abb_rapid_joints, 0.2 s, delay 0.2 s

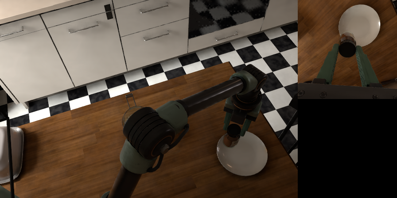R joints 23 24 92 65 156, 410 -174 1124, -1 0 -100, 2 -100 0, 36. Camera -27 -192 1888, 46 31 -83, 45 -89 -8
MoveAbsJ [23.0,23.5,92.4,64.6,155.9], vmax, fine, tool0;
g_MoveTo 36.4;

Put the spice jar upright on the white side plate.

MoveAbsJ [26.2,34.3,87.3,58.4,155.9], vmax, fine, tool0;
g_MoveTo 33.8;
